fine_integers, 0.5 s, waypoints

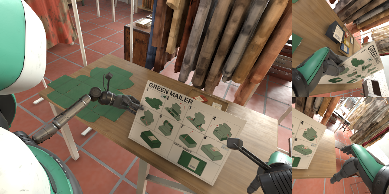R 480 -331 265, 20 -5 -98, 96 -19 20, 96, tips 15 -12 123, 21 106 124, 4 106 125, -13 107 122, -28 104 102. L 522 154 149, 21 -97 -10, -84 -23 49, 0, tips 15 -36 125, 21 -49 125, 4 -52 123, -13 -49 122, -28 -50 110. Base. Camera 86 -201 714, 59 46 -66, 66 -75 7
48018,-33101,26459,22963,18902,1844,9600,1501,-1213,12304,2109,10574,12420,397,10641,12529,-1253,10682,12158,-2815,10446,10217,52244,15413,14855,16082,-7246,9400,0,1523,-3584,12457,2065,-4869,12496,415,-5190,12337,-1293,-4939,12188,-2793,-5045,10967,0,0,0

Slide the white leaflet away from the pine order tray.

48032,-33072,26481,22963,18902,1843,9600,1492,-1200,12307,2113,10562,12425,393,10631,12533,-1256,10666,12164,-2816,10434,10224,55427,-3702,14668,15798,-7712,8902,0,1632,-5171,11882,1987,-4401,12212,415,-5172,12327,-1231,-4650,12045,-2760,-4996,10952,0,0,0
